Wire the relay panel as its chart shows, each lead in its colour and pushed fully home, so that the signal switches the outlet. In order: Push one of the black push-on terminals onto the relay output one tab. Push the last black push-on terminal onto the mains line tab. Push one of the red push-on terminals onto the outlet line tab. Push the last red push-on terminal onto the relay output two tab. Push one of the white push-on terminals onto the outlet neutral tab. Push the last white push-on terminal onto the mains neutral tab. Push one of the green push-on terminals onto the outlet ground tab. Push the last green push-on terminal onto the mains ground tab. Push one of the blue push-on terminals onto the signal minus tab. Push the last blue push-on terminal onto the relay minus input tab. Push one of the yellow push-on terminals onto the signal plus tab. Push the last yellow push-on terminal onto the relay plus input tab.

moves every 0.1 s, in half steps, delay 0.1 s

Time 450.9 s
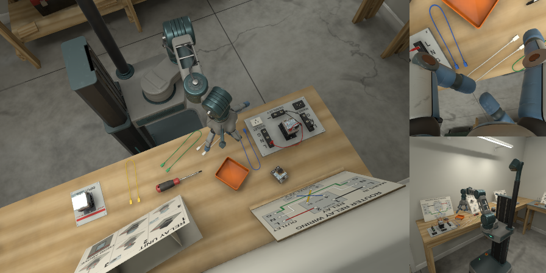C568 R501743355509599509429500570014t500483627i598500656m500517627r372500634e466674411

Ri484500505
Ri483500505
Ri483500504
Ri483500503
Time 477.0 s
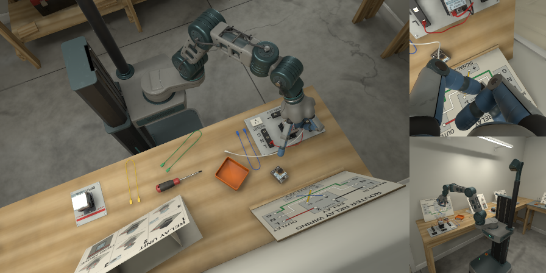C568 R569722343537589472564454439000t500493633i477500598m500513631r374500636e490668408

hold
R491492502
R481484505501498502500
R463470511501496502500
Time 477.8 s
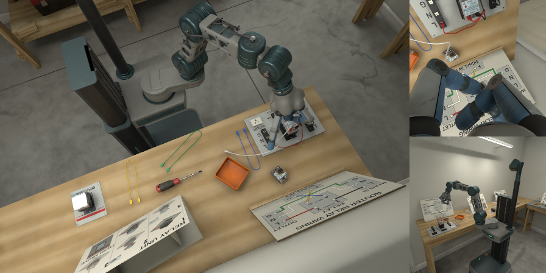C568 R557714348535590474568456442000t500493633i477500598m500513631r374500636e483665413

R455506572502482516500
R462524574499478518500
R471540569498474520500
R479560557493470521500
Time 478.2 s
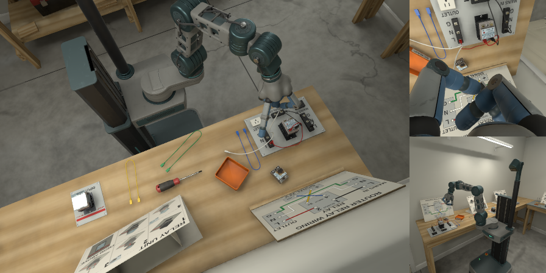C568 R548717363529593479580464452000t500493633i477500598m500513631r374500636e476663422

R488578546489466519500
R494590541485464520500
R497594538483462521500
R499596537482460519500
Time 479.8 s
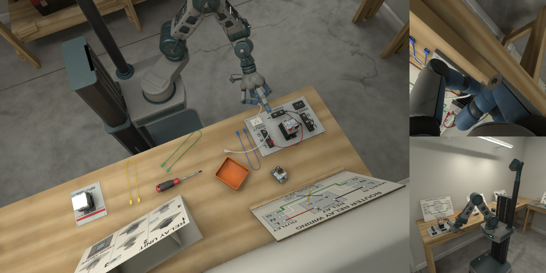C568 R539781400525571434594500535000t500493633i477500598m500513631r374500636e489674453

R491544533479498493500
R493542523485500494500
R494540518488500494500
R492536516491500495500
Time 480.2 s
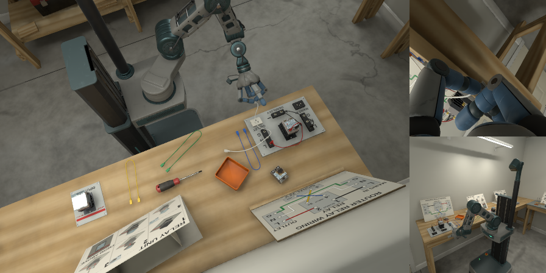C568 R537789406529560425593500536000t500493633i477500598m500513631r374500636e497686465

R494532515492500496500
R496524511493500498500
R498516507
R498508501
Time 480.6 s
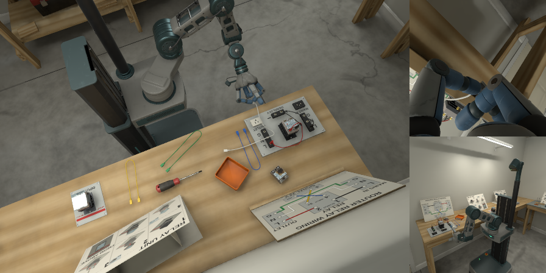C568 R536795409530555422593500536000t500493633i477500598m500513631r374500636e500696471

hold
hold
R500500500
hold
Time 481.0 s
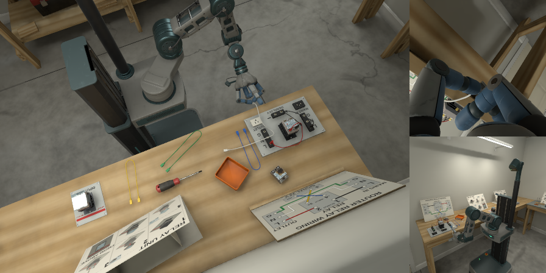C568 R536796409530555422593500536000t500493633i477500598m500513631r374500636e501697472

Rt500499505m500504500
Rt500501504m500506505
Rt500500504m500504504
Rt500497505m500497501
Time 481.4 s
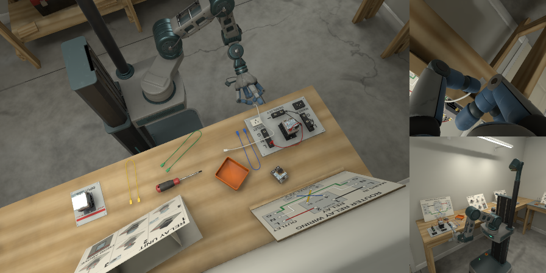C568 R536796409530555422593500536004t500493637i477500598m500516632r374500636e501697472

Rt500495506m500497501
Rt500495506m500497501
Rt500495506m500497501
Rt500495505m500497501
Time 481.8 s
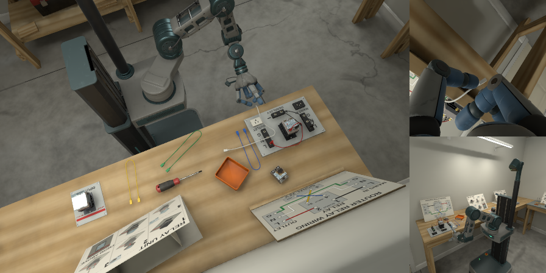C568 R536796409530555422593500536006t500489644i477500598m500514634r374500636e501697472

Rt500495505m500497501
Rt500495505m500496501
Rt500496505
Rt500495504m500497500
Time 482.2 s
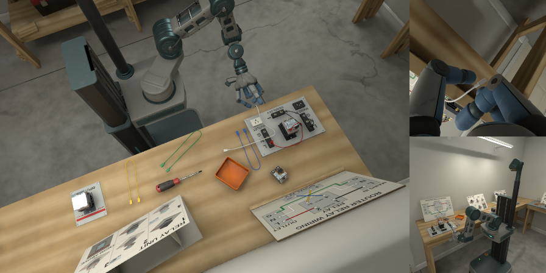C568 R536796409530555422593500536009t500482650i477500598m500510635r374500636e501697472

Rt500495504m500498501
Rt500494504m500499502
Rt500495504m500500502
Rm500501503
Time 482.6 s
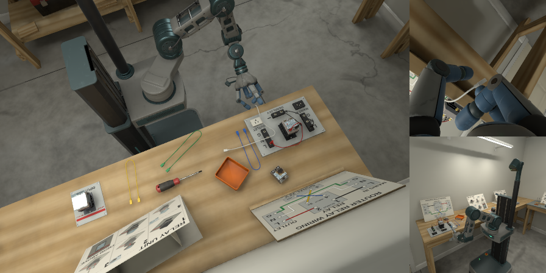C568 R536796409530555422593500536013t500476656i477500598m500508637r374500636e501697472

Rm500502503
hold
Rm500502503
hold
Rm500502503
Rm500502503
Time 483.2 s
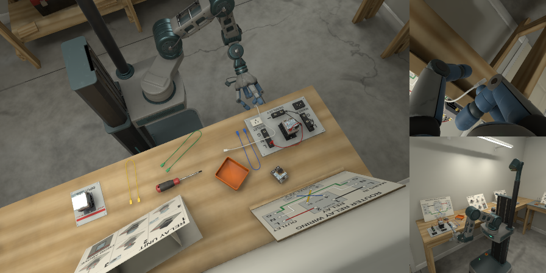C568 R536796409530555422593500536018t500474657i477500598m500511642r374500636e501697472

hold
Rm500502503
hold
Rm500502503
Rm500502503
hold
Rm500502503
Rm500503503
hold
Rm500503502
Rm500503502
Rm500503502
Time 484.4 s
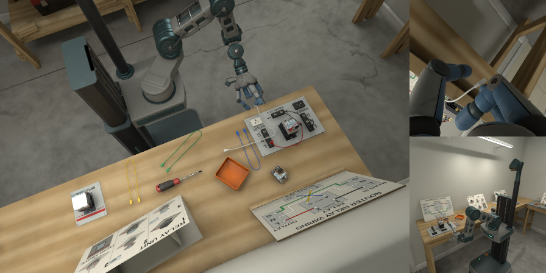C568 R536796409530555422593500536026t500474657i477500598m500518651r374500636e501697472

Rt500506500m500496500
Rm500496500
Rm500496501
Rm500496500
Rm500496500
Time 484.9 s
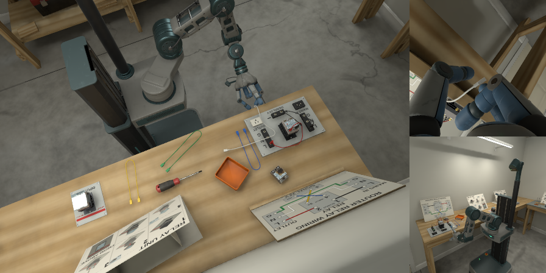C568 R536796409530555422593500536018t500479658i477500598m500516652r374500636e501697472

Rm500497501
hold
Rm500500502
Rm500502502
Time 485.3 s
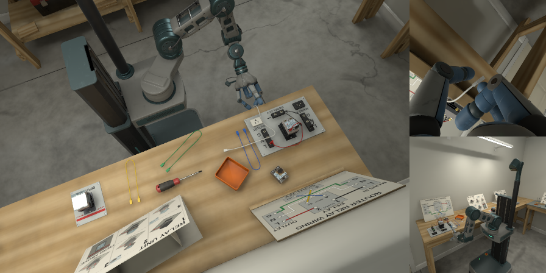C568 R536796409530555422593500536014t500480657i477500598m500512653r374500636e501697472

Rm500503502
Rm500503502
Rm500503502
Rm500502502
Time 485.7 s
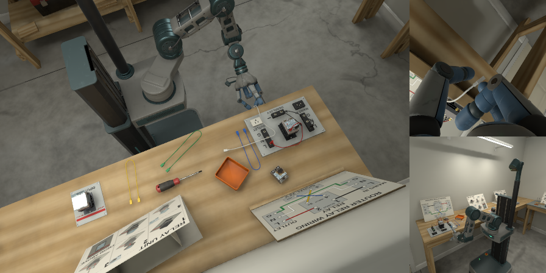C568 R536796409530555422593500536016t500480657i477500598m500515655r374500636e501697472

Rm500502502
Rm500502502
hold
R502498499503504500500
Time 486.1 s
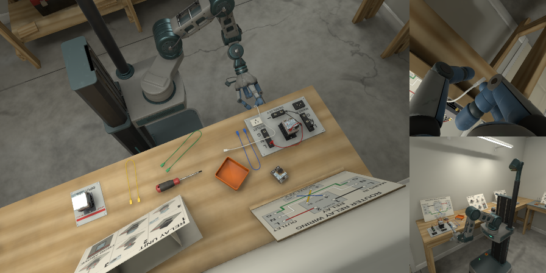C568 R536796409530555422593500536019t500480657i477500598m500518657r374500636e501697472

R502498499507508499500
R504498499512514498500
R504496499514518499500
R506496498517520499500
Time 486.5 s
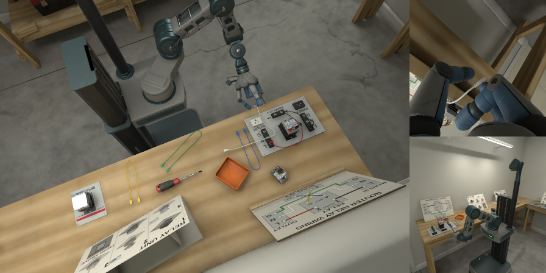C568 R536796409526558423595498531020t500480657i477500598m500518658r374500636e500695470

R508496497520524499500
R506496495518526501500
R508496497518526501500
R506496498516526500500
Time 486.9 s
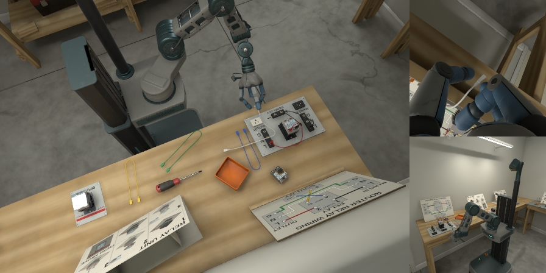C568 R537795408514568428599495514019t500480657i477500598m500518658r374500636e500690465

R506496495514528502500
R508496497514528502500
R508496497514528502500
R505496496512526503500
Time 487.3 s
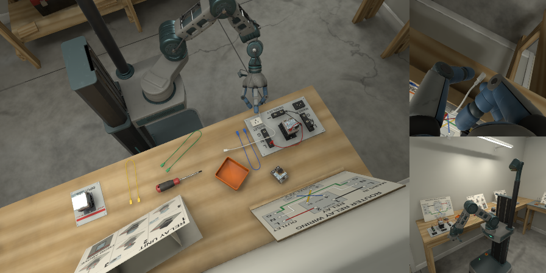C568 R538795408500575434600495494019t500480657i477500598m500518658r374500636e502688460

R505498496508522504500
R503498498505516503500
R503498500504512502500
hold
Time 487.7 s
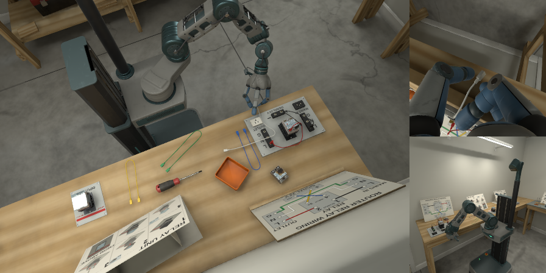C568 R539794408488579440597498477019t500480657i477500598m500518658r374500636e505689456

hold
R499500498502496499500
R499500498503490498500
R497500500506484495500
